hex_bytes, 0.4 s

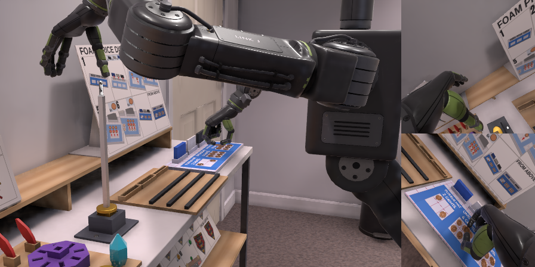R 58 353 1357, 1 100 0, -100 1 2, 6, tips 18 31 107, 18 60 108, 6 44 65, -10 42 58, -22 42 52. L -252 70 891, 0 100 0, 95 0 -31, 96, tips 15 12 123, 21 -106 124, 4 -106 125, -13 -107 122, -28 -104 102. Base. Camera 395, 0 22 97, 100 -1 0

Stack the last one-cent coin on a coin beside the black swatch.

5BA6FC80F80980347AFFF800800800800800800800800800800800800800800800804800800800800800000800800800800800800800800800800800800800800800800800800
